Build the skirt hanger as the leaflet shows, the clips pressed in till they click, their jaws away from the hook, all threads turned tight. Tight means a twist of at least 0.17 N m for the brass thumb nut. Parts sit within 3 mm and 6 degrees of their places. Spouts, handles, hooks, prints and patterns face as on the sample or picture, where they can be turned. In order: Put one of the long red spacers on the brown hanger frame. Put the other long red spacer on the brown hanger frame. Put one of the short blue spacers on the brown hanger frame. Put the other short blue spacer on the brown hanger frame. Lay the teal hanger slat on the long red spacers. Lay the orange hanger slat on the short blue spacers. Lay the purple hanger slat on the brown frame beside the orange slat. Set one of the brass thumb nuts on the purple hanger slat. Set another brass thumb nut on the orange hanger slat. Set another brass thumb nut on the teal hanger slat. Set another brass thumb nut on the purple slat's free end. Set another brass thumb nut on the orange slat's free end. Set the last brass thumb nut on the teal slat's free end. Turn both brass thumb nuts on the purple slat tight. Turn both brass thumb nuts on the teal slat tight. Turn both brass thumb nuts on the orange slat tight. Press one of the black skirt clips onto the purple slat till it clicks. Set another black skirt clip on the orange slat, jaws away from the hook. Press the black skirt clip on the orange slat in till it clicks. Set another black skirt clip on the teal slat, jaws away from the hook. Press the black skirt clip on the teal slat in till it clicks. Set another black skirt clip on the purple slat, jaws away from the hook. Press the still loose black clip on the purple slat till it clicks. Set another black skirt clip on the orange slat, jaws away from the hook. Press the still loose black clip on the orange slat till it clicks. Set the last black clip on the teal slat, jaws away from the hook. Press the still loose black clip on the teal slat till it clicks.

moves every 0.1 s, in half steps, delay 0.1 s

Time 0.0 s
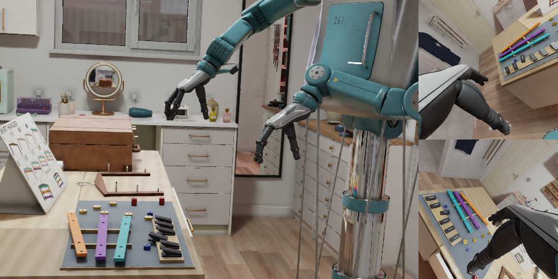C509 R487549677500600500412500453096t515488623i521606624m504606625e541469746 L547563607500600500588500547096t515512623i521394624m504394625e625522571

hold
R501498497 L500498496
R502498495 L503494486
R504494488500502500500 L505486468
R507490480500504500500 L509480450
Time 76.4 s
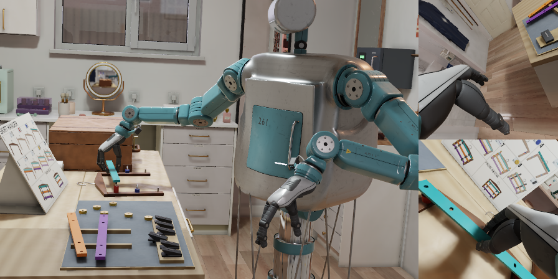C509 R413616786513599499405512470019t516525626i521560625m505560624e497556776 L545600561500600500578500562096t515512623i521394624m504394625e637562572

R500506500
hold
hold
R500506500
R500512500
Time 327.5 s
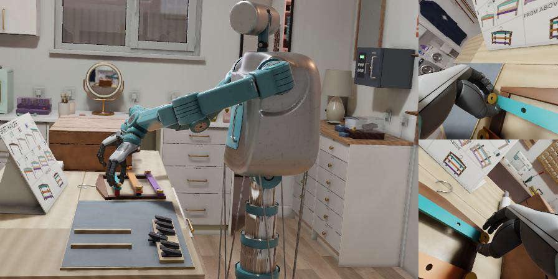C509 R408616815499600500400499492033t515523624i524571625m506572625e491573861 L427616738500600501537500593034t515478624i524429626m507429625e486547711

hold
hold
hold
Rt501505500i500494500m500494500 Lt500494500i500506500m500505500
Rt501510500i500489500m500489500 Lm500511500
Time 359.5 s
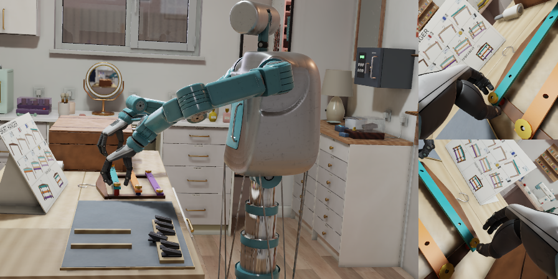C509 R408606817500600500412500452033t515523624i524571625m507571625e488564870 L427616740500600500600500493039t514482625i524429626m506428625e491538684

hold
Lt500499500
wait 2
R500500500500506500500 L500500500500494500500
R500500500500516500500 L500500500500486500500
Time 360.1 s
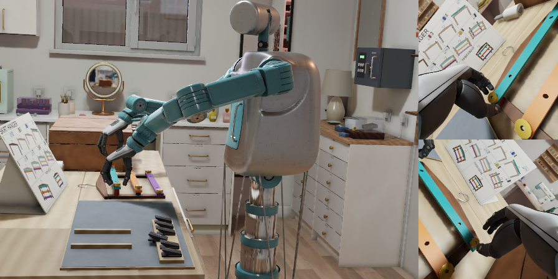C509 R408606817500600500412500452033t515523624i524571625m507571625e488564870 L427616740500600500600500493035t515478625i524429625m506428625e491538684

R500502500500536500500 L500498500500470500500e493504515
R500502500500556500500 L500498500500454500500
R500502500500578500500 L498498501501434502500
R500502500500594500500 L500500500501422502500e484520559
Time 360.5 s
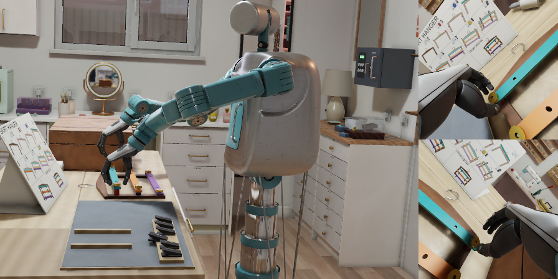C509 R408606817500600500402500481033t515523624i524571625m507571625e489567867 L427616740501600501598499519035t515478625i524429625m506428625e490539687

R500502500500604500500 L500502500498428501500
R500502500500608500500e476512413 L500504500498446501500
R500502500502608499500 L500504500500472500500
R500502500503602501500 L500502500500490500500
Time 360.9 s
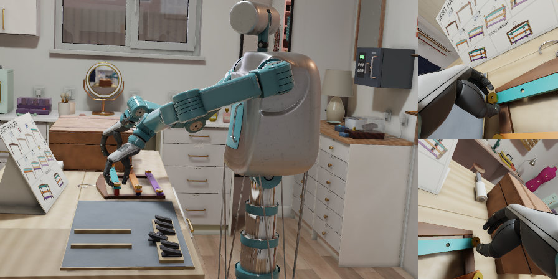C509 R408607817500600499415501552033t515523624i524571625m507571625e487572853 L427616740500600500580500560035t515478625i524429625m506428625e487543698

R501500497503584501500
R501502497502562499500
R500508500502534499500
R500516500500512500500
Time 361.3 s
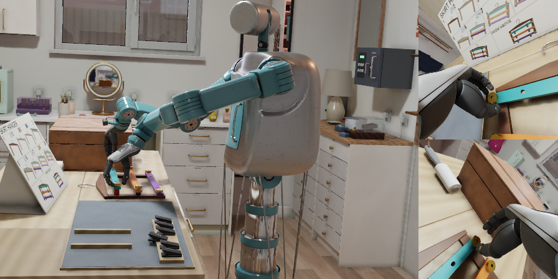C509 R408607817500600500454500589033t515523624i524571625m507571625e481569836 L427617740500600500579500562035t515478625i524429625m506428625e487544699

R501524502500502500500
R500530500
R500530500
R499526498
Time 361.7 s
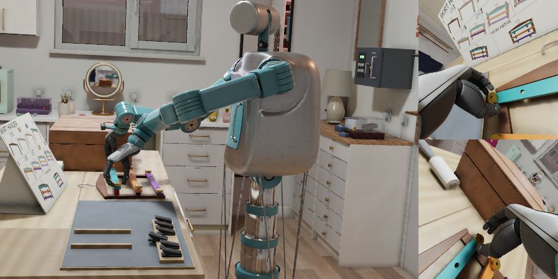C509 R408612817500600500456500590033t515523624i524571625m507571625e481570834 L427617740500600500579500562035t515478625i524429625m506428625e487544699

R500520500
R500516500
R500510500
hold
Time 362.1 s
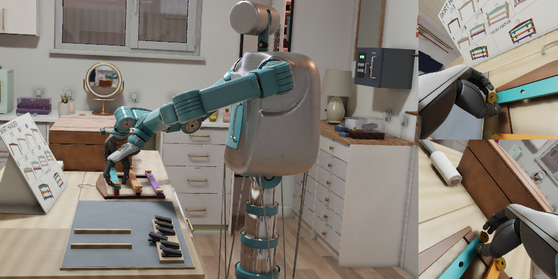C509 R408616817500600500456500590033t515523624i524571625m507571625e482570833 L427616740500600500579500562035t515478625i524429625m506428625e487544699

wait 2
Rt500505500i500495500m500494500 Lt500494500i500506500m500506500
Rt500511500i500490500m500489500 Lt500488500i500511500m500511500
Rt500503500i500499500m500498499 Lt500495499i500502499m500502499
Rt501508498i500497499m499497498 Lt500499500i500502500m500501500
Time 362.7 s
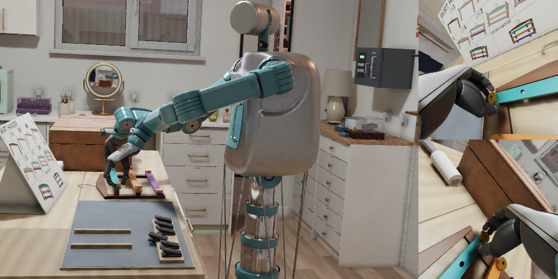C509 R408617817500600500456500590028t515525624i524569625m507568626e482570833 L427617740500600500579500562029t515475625i524432626m506431625e487544699

Rt501512496i499496498m499495497 Lt500501500i500501500m500504500
R500500500t502517495i499491498m499491497 Lt501493498i499505499m500505499
Lt501486496i499508498m500507497
Rt501509498i500497500m500494499 Lt502481494i499510497m500507496
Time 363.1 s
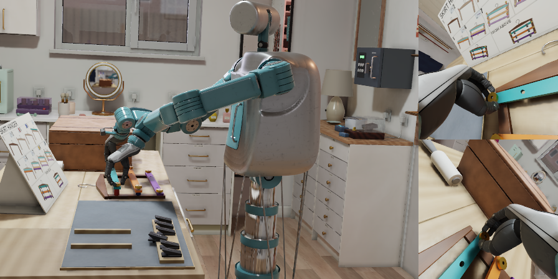C509 R408617817500600500456500590017t515532623i523564624m506565624e482570833 L427617740500600500579500562021t515472625i524436626m506437625e487544699

L500498500500502500500
L500498500500508500500m500506498
Rt500511497i499496499m500493498 L500498500500512500500t502484495
L500498500500512500500
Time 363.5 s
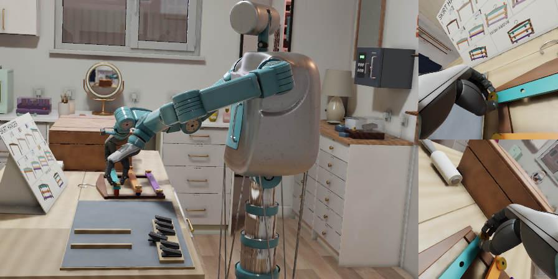C509 R408617817500600500456500590017t515532624i524563625m506564625e482570833 L427617740500600500581500559016t515469624i524437625m506439624e487544698

L501498502500510500500
hold
hold
hold
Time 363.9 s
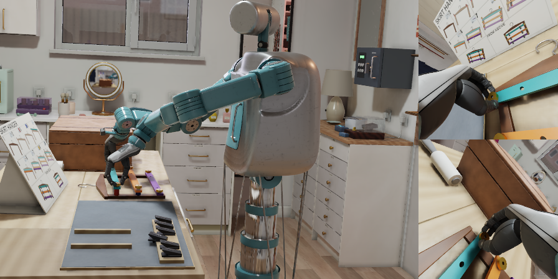C509 R408617817500600500456500590017t515532624i523563625m506564625e482570833 L427617740500600500584500554016t516469624i524437625m506439624e487543697

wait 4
L499498503t501476491i497514495m499509496
Lt502473489i497516494m499511495
L501498504500504500500t502472489i497517494m500512495
L501498504500510500500
L500496504500514500500
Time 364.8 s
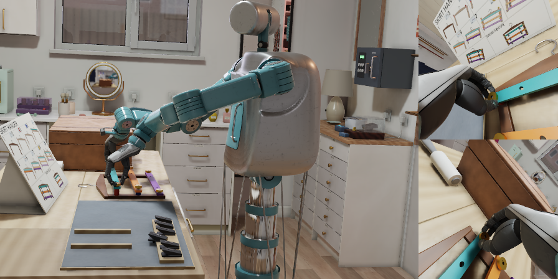C509 R408617817500600500456500590017t515532624i523563625m506564625e482570833 L427617740500600500584500554015t515468624i524437625m506439624e487543697

Rm500492497 L500498504500516500500
Rt501513496i499495498m500491496 L500498504500518500500
Rt501514496i499494498m500490496 L501498504500518500500
Rt501515495i499493498 L501498504502518499500
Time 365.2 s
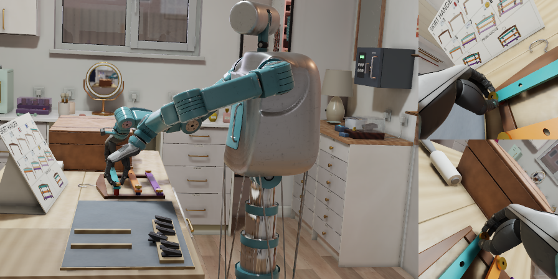C509 R408617818500600500456499590016t515532624i523563625m506564625e482570833 L427616740500600500590500543014t517467624i524436625m506439625e488543694

L499498503502518499500
L499498503500518500500t499473489
L500498504500518500500e500488489
L501498504500518500500
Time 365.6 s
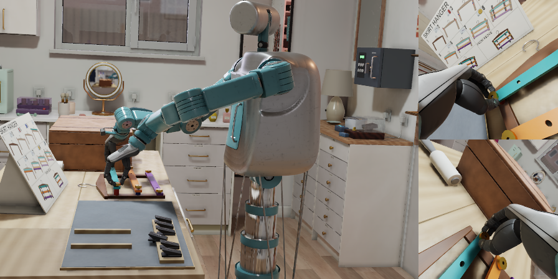C509 R408617818500600500456499590016t515533623i523563625m507564625e482570833 L427617740500600500594500534014t519467624i525436625m506440624e489542692

L501498504500518500500t497473489
L501498504500514500500
hold
hold
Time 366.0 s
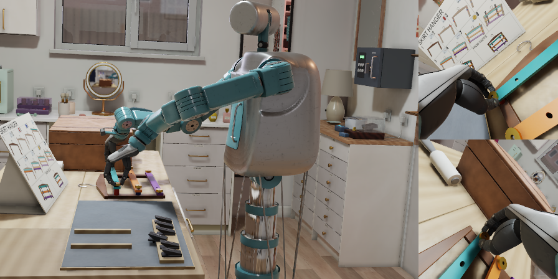C509 R408617818500600501456499590016t515533623i523563625m507565625e482570833 L427616740500600500597500523014t519467624i525436625m506440625e489540690

L500498506502506499500t496473489
Rm499489495 L498498507502508499500
L500498506500508500500
L500498506500508500500t495473489
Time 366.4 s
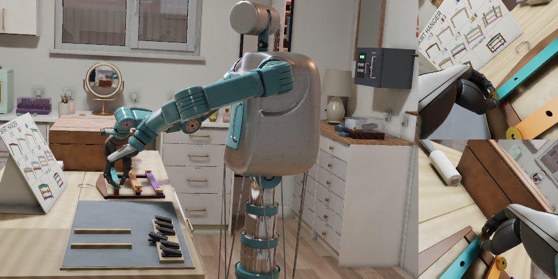C509 R408617818500600501456499590016t515533623i523563625m506565625e482570833 L427616740500600500598500521014t519467624i525436625m506440625e489540689

L500498506500508500500
L500498506502510499500
L500498506502510499500
L500498506500508500500t495473488m500511495
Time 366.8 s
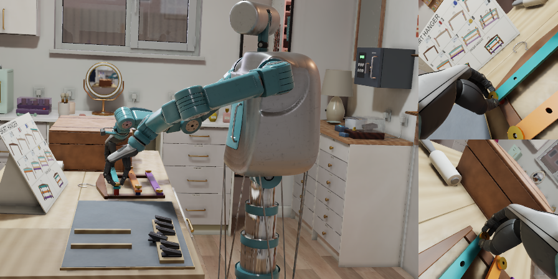C509 R408617818500600501456499590016t515533623i523563625m506565625e482570833 L427616740500600500599500517014t518467624i525437625m506440625e489540688

L500498506501508502500
L500498506501510502500
L501498504502510499500
L501498504502510499500t494474489
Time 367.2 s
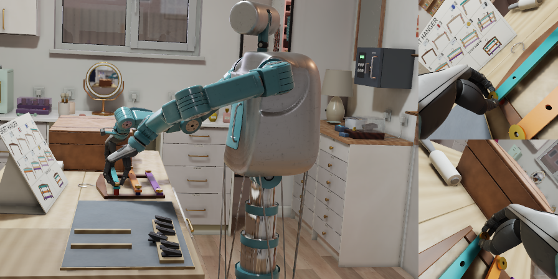C509 R408617818500600501456499590016t515533623i523563625m506565625e482570833 L427616740500600500599500511014t518467624i525437625m506440625e490540687

L502498506500508500500
L502498506500508500500
L500498506500510500500
L500498504
